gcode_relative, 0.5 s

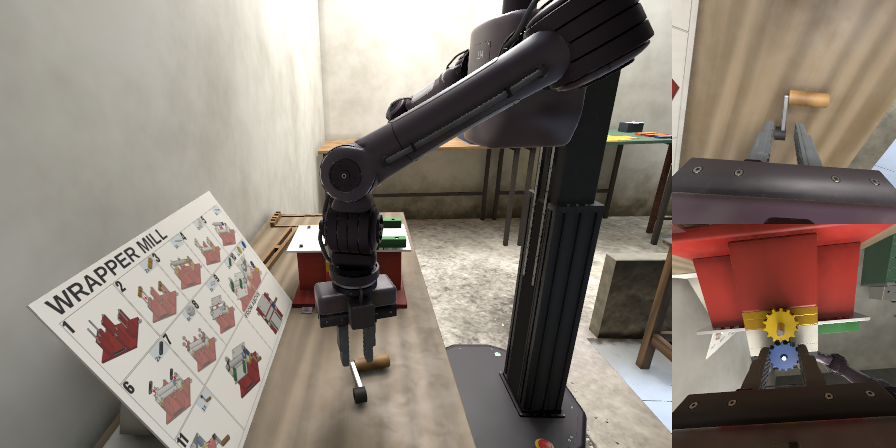R 441 16 138, 0 100 0, -100 0 0, 34. L 422 497 62, 0 0 -100, -96 -27 0, 26. Base. Camera 406 954 440, 8 -94 -34, -100 -7 -4

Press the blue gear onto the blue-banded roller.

T1 G91 G1 X0.1 Y4.6 Z-0.1 A0.0 B0.1 C-0.2 S47.1
T2 G91 G1 X0.0 Y0.3 Z-0.2
M100 (base) -0.1 -0.3 -0.1
